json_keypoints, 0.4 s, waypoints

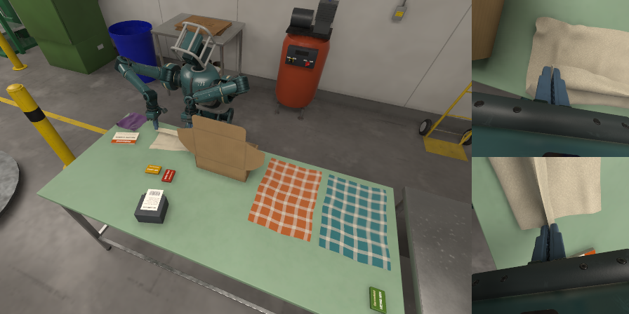R 431 -113 890, 17 5 -98, 96 23 18, 2. L 399 119 900, 26 5 -96, 17 -99 -1, 2. Base. Camera 1314 737 1857, -64 -23 -74, -36 93 2
{"right": {"points": [411.2, -118.8, 1008.4, 420.9, -115.3, 888.4, 442.0, -110.2, 892.2]}, "left": {"points": [367.6, 112.4, 1016.1, 401.1, 107.6, 900.4, 397.4, 129.6, 900.6]}, "base": [0.0, 0.0, 0.000]}

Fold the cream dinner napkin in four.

{"right": {"points": [451.8, -110.9, 976.4, 464.8, -106.2, 856.7, 485.5, -101.2, 861.1]}, "left": {"points": [411.5, 117.0, 978.1, 445.7, 114.7, 862.6, 440.9, 135.5, 862.7]}, "base": [0.0, 0.1, 0.000]}
